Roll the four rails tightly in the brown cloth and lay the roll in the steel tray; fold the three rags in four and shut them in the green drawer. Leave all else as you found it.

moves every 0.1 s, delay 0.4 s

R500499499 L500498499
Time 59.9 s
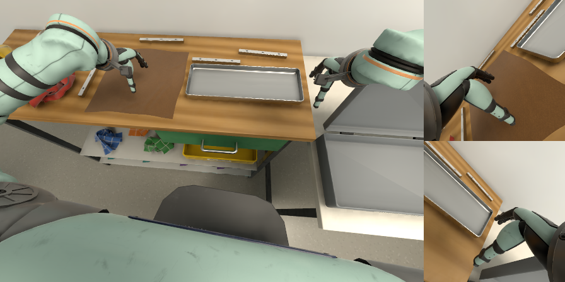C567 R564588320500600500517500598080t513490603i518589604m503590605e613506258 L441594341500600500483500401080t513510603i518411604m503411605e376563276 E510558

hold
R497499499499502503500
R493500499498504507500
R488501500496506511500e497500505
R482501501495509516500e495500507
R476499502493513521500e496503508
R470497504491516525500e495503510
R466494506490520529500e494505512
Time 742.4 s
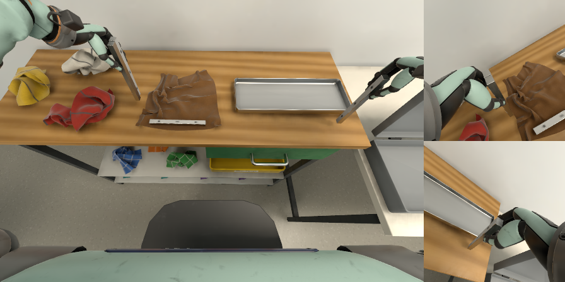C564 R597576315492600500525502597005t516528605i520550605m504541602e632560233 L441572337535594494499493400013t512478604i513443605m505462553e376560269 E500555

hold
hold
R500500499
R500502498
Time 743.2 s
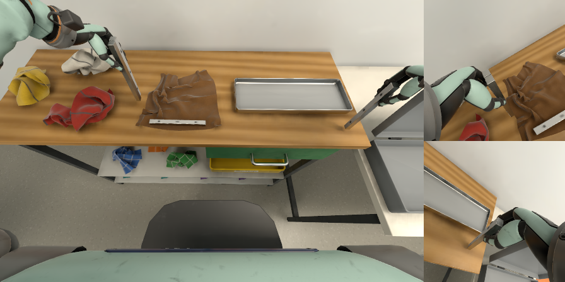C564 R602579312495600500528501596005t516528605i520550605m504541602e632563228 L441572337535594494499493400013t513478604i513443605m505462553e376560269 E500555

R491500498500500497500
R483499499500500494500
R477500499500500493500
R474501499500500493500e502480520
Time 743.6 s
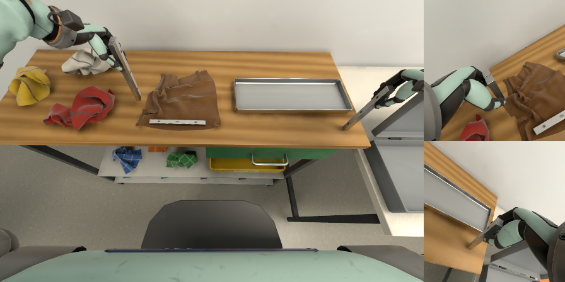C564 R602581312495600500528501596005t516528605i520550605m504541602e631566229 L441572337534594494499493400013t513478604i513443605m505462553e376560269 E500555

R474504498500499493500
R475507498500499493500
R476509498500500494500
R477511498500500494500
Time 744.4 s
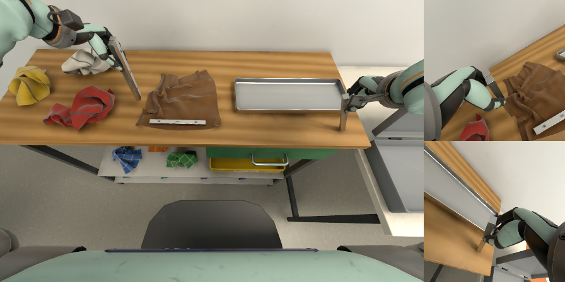C564 R585585312514599500528496596005t515528605i520550605m504541602e632552243 L441572337534594494500493400013t513478604i513443605m505462553e376559269 E500555

R484518499500499493500
R486520499500500493500
R488521498500500494500
R490521498500500494500e485524510
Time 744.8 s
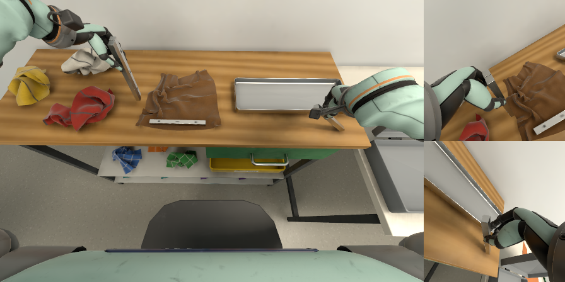C564 R576593312524597500528494596005t515528605i520550605m504541602e627558256 L441572337534594493500493400013t513478604i513443605m505462553e376559269 E500555

R492519498501500494500
R495516498501500495500
R498509498
Lt503466485
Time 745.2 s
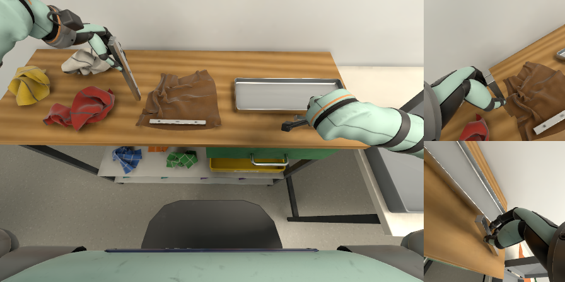C564 R571602312534594500527491596005t515528605i520550605m504541602e620567264 L441572337534594494500493400013t513478604i513443605m505462553e376559269 E500555

Rt502517494i497485494m500502502
hold
hold
Lt505466485
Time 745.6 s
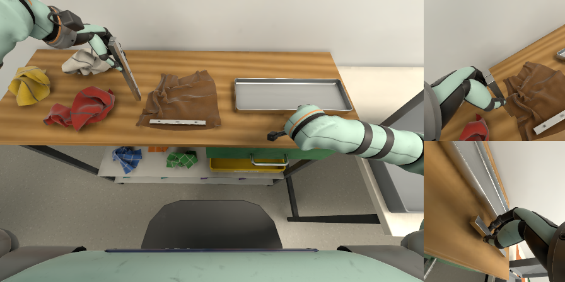C564 R569610312541591500526488596005t516528605i520549605m504541602e616575266 L441572337535594494499493400013t513478604i513443605m505462553e376560269 E500555

hold
R499497498
hold
R500498498
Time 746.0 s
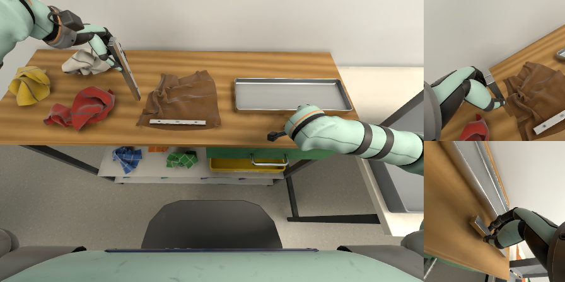C564 R569610312541591500526488596005t515528605i520550606m504541602e616575266 L441572337535594494499493400013t512478604i513443605m505462553e376560269 E500555

hold
hold
hold
hold
hold
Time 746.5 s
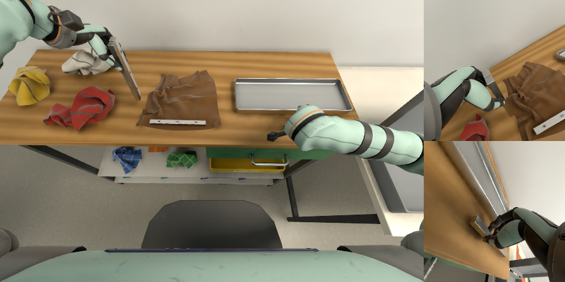C564 R568610312541591500526488596005t515528605i520550606m504541602e616575266 L441572337535594494499493400013t512478604i513443605m505462553e376560269 E500555

Rt501517493m500501501
hold
hold
hold
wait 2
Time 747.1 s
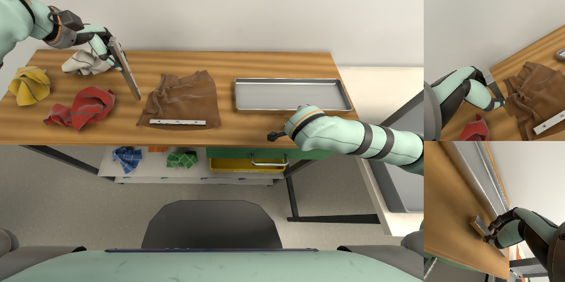C564 R568610312541591500526488596005t515528605i520550606m504541602e616575266 L441572337535594494499493400013t512478604i513443605m505462553e376560269 E500555

hold
hold
hold
Lt505466485
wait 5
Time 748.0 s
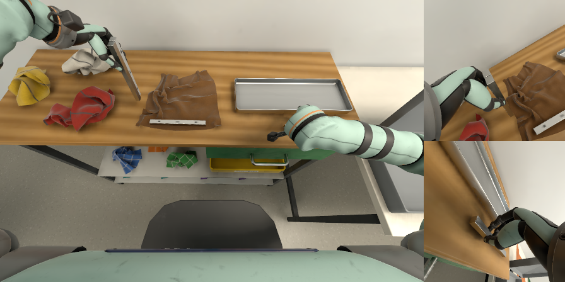C564 R568610312541591500526488596004t515528604i520550606m504541602e616575266 L441572337535594494499493400013t512478604i513443605m505462553e376560269 E500555

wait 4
R500499499t501517494i497484493
R500500499
R500501498
R500501498t500513496i497487495
Rt500505499i498496499m500501500
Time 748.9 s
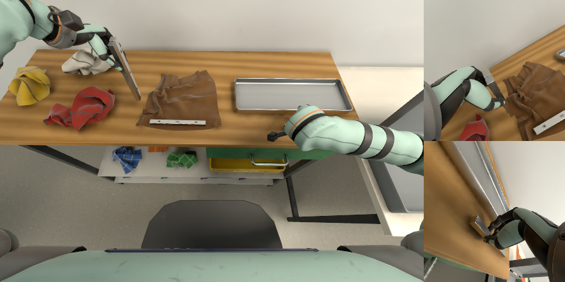C564 R568610312541591500526488596004t515528604i520550606m504541602e616575266 L441572337535594494499493400013t513478604i513443605m505462553e376560269 E500555

Rt501500500i500501500
R500499499500500500500t500499500i501501500
Rt500498500i501502500m500503501
Ri500502500m500504501
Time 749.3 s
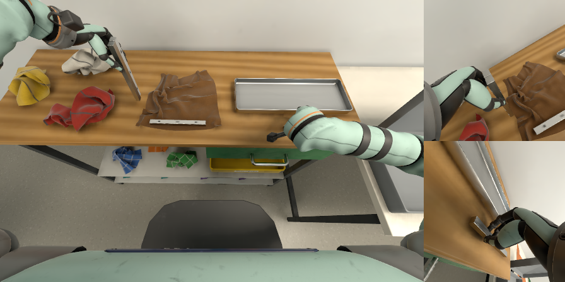C564 R569611312541591500526488596005t514528604i520549605m504541602e616575266 L441572337535594494499493400013t513478604i513443605m505462553e376560269 E500555

Rt501499500
Rm500503501 Lt505466485
Rt500498500i500502500m500504501
Rt499493500i500507500m500514503
Ri498508499m500519503
Rm500520503
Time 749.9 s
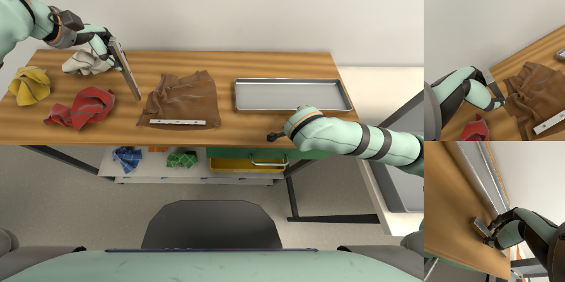C564 R569611312541591500526488596010t514525605i521553606m504543601e616575266 L441572337535594494499493400013t513478604i513443605m505462553e376560269 E500555

Rt499498500i498503500m499513502
R500498498m499501501
R500497498t499498499i499502500m500498500
R500492499t499498500m500498500
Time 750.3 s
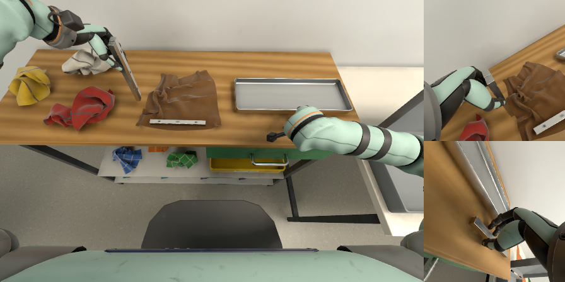C564 R568611312541591500526488596027t514519605i520559605m504558604e616575266 L441572337535594494499493400013t513478604i513443605m505462553e376560269 E500555

R500486499t500498500i500502500e501486508
R500483498t500496500i500504500m500502500e503477511
R501484499500500501500t500497500i500503500e504476508
R507485503499498506500t500497500m500502500e511487491
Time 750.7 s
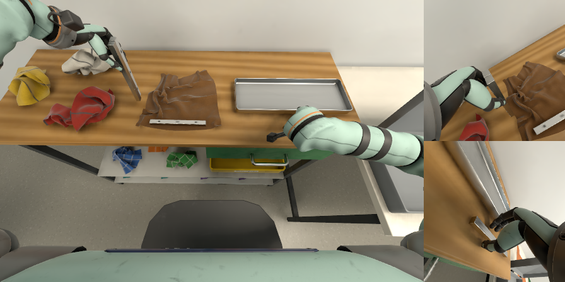C564 R568611312541591500526488596032t513518605i518561605m503564605e616575266 L441572337535594494499493400013t513478604i513443605m505462553e376560269 E500555

R513485507499495511500i500501500m500502500
R516485509499494513500i500501500
R516484510500494514500t500499500
R516485511500494514500
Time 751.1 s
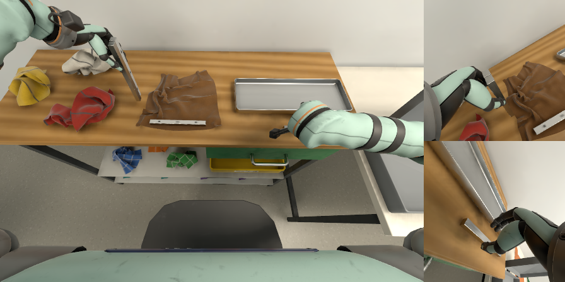C564 R569604312539592500525489596038t513514605i518565605m504565605e619566267 L441573337535594494499493400013t513478604i513443605m505462553e376560269 E500555

R515485511500493514500t500499500i500501500
R515485510500493514500
R516485510500494514500t500499500m500501500
R516485510500494514500
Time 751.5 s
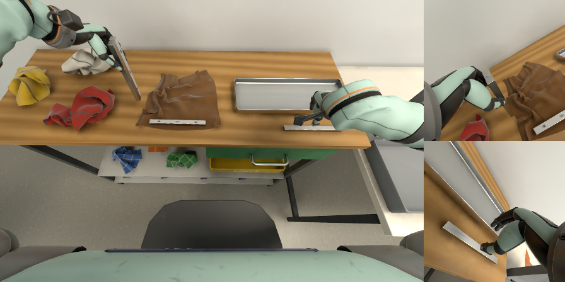C564 R574599316523597501520494598041t513513605i518566605m503566605e626560257 L441572337535594494499493400013t513478604i513443605m505462553e376560269 E500555

R515486510500494514500t500499500i500501500e504488483
R515486510500494514500e502494488
R515486510500495513500
R510490506500497508500
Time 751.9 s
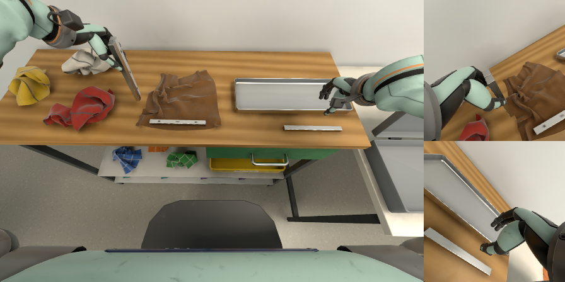C564 R581592322500600502509499600042t513512605i518567605m503567605e632546243 L441572337535594494499493400013t513478604i513443605m505462553e376560269 E500555

hold
L499497498
hold
hold
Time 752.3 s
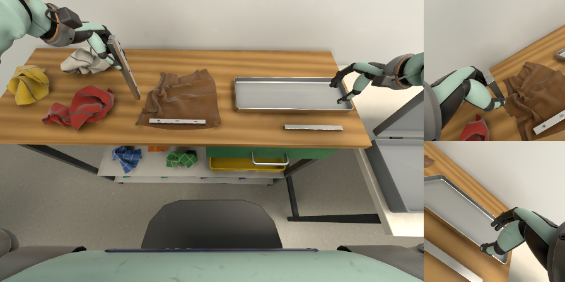C564 R586586326481598500502500600043t513511605i518567605m503567605e632543238 L441571337535594493499493400013t513478604i513443605m505462553e376559269 E500555

hold
hold
Lt504466485
hold
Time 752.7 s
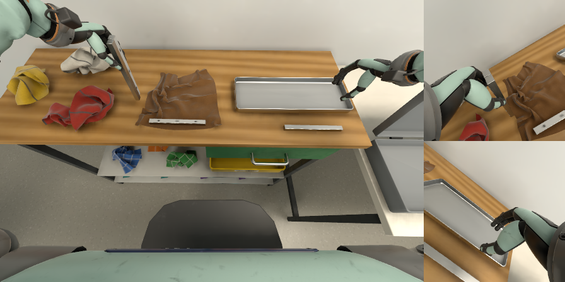C564 R587586327479598500501500600043t513511605i518567605m503567605e633543238 L441571336535594494499493400013t513478604i513443605m505462553e376559269 E500555

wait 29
L511497497
L522498494
L527498494
L527497494
L527497494
L526498493
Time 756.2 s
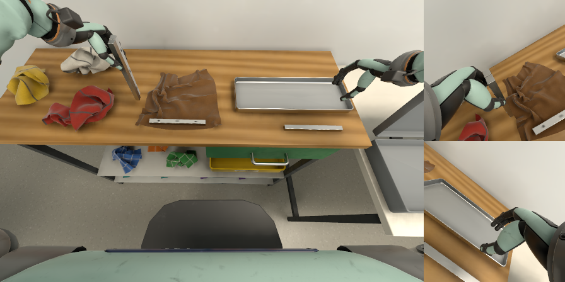C564 R587586327479598500501500600043t513511605i518567605m503567605e633543238 L443572336534594494499493400013t513478604i513443605m505462553e377559270 E500555

L525498493e516502516
L526498494e517502516
L526497494e517500516
L526498493500500500500e517499516
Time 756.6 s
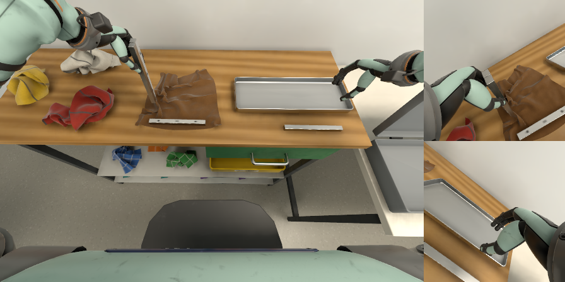C564 R587586327479598500501500600043t513511605i518567605m503567605e632543238 L457572334534594494500493400013t513478604i513443605m505462553e382558278 E500555

L526498494e518499516
L525498494e519499516
L523499491t504466485
L520501487
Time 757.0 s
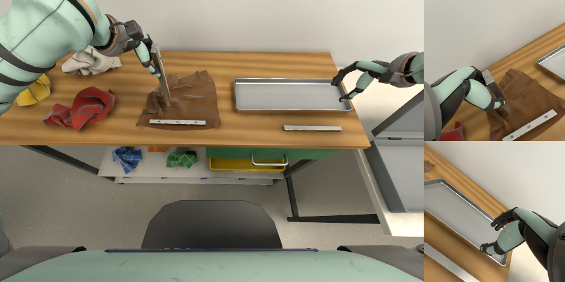C564 R587587327479598500501500600043t513511605i518567605m503567605e632544238 L467573332534594494500493400013t513478604i513443605m505462553e388559284 E500555

L518501486
L518501486
L519501487501500500500
L519502487
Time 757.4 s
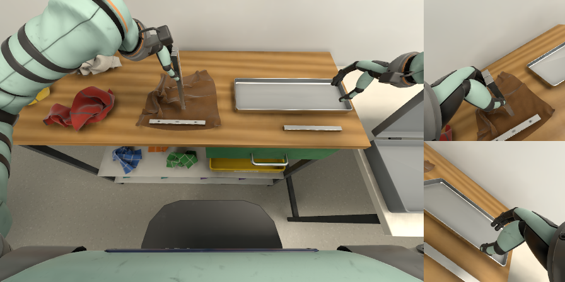C564 R587587327479598500501500600043t513511605i518567605m503567605e632544238 L479574329534594494500493400013t513478604i513443605m505462553e397558291 E500555

L519502487
L519501486e518502508
L519501486
L519501486
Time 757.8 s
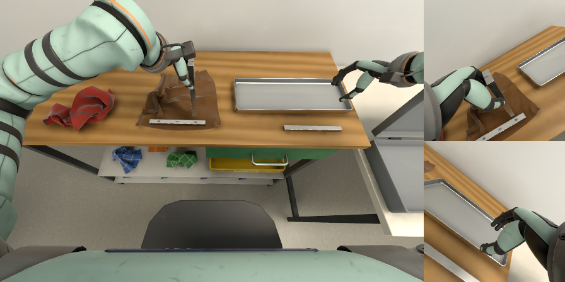C564 R587587327479598500501500600043t513511605i518567605m503567605e632544238 L487576324534594494500494400013t513478604i513443605m505462553e402558294 E500555

L518502487
L518501487
L519501487
L517501487501500500500
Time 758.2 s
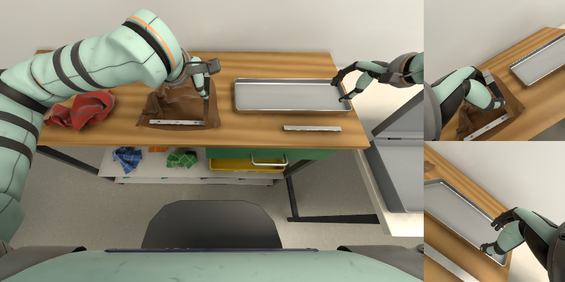C564 R587587327479598500501500600043t513511605i518567605m503567605e632544238 L496578319534594495500494400013t513478604i513443605m505462553e409558298 E500555

L510500492
hold
L498497498
hold
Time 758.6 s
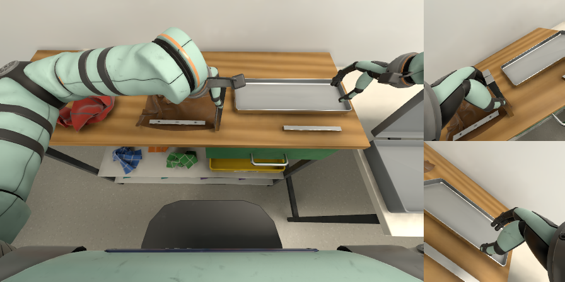C564 R587587327479598500501500600043t513511605i518567605m503567605e632544238 L505580313534594494500494400013t513478604i513443605m505462553e418557302 E500555

hold
hold
L499500499
L499503499
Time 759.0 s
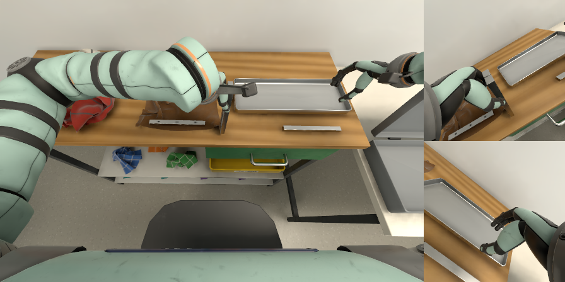C564 R586587327479598500501500600043t513511605i518567605m503567605e632544238 L507581311534594495500495400013t513478604i513443605m505462553e421557303 E500555

L499504499
L499503499
L499503498
L501503498
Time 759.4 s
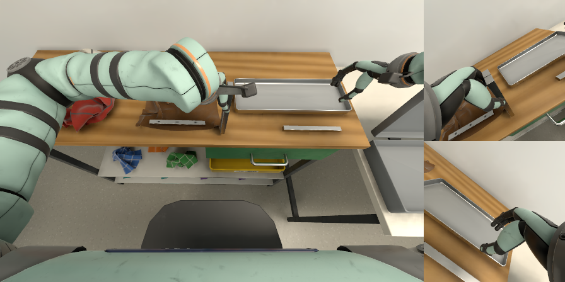C564 R587587327479598500501500600043t513511605i518567605m503567605e632544238 L507582311534594495500495400013t513478604i513443605m505462553e421558302 E500555

L509501499e510508501
L518501499e519506504
L522503499501500500500
L522504499
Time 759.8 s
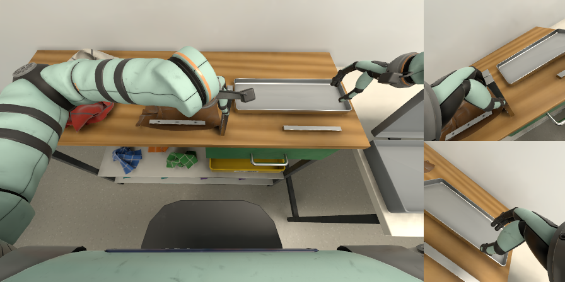C564 R587587327479598500501500600043t513511605i518567605m503567605e632544238 L507584311534594495500495400013t513478604i513443605m505462553e421560302 E500555

L521506498
L520507498501500499500
L519509498
L519511499501500499500
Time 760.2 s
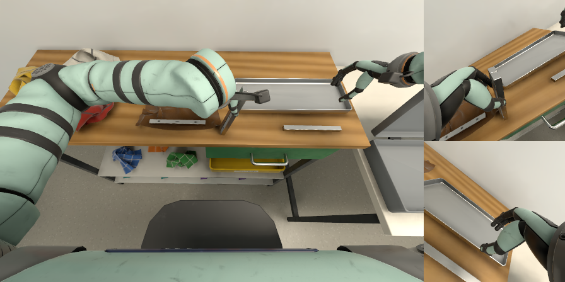C564 R587587327479598500501500600043t513511605i518567605m503567605e632544239 L514585312534594496500496400013t513478604i513443605m505462553e428560303 E500555

L518512499t503466485
L516513499502500500500
L515514499
L514514498
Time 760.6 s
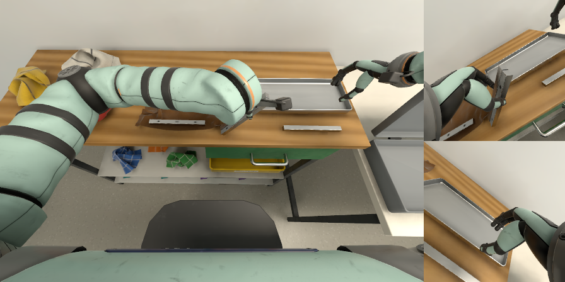C564 R586587327479598500501500600043t513511605i518567605m503567605e632544238 L524589311534594496500496400013t513478604i513443605m505462553e437562304 E500555

L511516498501500499500
L510517499
L508519499501500499500
L506519499
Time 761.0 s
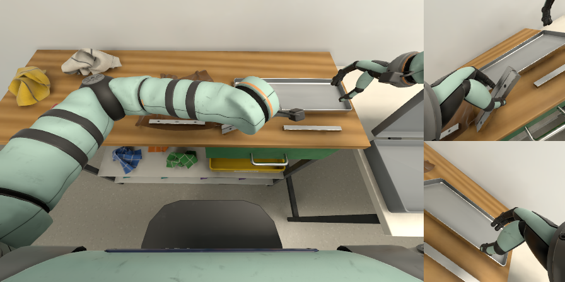C564 R586587327479598500501500600043t513511605i518567605m503567605e632544238 L532595311533594498500498400013t513478604i512443605m505462553e444566302 E500555

L504517499501500499500
L502513498
L500506498
L499500499
